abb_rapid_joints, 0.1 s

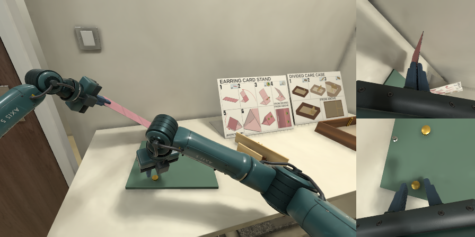R joints 69 6 -65 93 -129 98 49, 491 60 50, 34 17 -92, 42 -91 -1, 36. L joints 77 44 -50 77 -108 62 65, 686 260 216, 75 -36 -56, 27 -61 75, 1. Torso joints 261. Base. Camera 121 -3 420, 90 -3 -44, -3 -100 0
T_ROB_R: MoveAbsJ [69.2,6.4,-64.7,93.2,-128.6,97.5,48.5], vmax, fine, tool0;
T_ROB_R: g_MoveTo 36.1;
T_ROB_L: MoveAbsJ [77.4,44.0,-49.9,77.3,-107.8,61.9,64.5], vmax, fine, tool0;
T_ROB_L: g_MoveTo 0.9;
Set_torso [260.9];
Set_base [0.0,0.0,0.0];

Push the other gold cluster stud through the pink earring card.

T_ROB_R: MoveAbsJ [69.1,6.7,-64.8,93.1,-128.2,97.0,47.2], vmax, fine, tool0;
T_ROB_L: g_MoveTo 0.0;
